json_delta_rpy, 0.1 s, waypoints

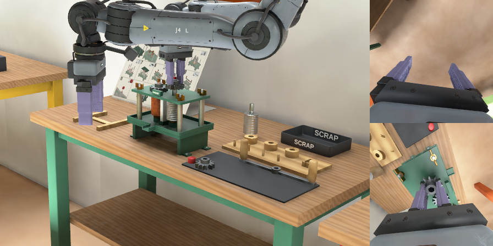R 415 -495 227, 0 0 -100, 82 57 0, 25. L 536 139 293, 0 0 -100, 0 100 0, 94. Camera 230 1414 673, 8 -95 -29, -100 -9 2

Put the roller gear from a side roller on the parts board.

{"right": {"position": {"x": -32.8, "y": 28.7, "z": 24.5}, "rotation": {"roll": -0.1, "pitch": 0.3, "yaw": -0.3}, "grip": 0.15}, "left": {"position": {"x": -0.1, "y": -0.1, "z": 0.0}, "rotation": {"roll": 0.0, "pitch": 0.0, "yaw": 0.5}}}
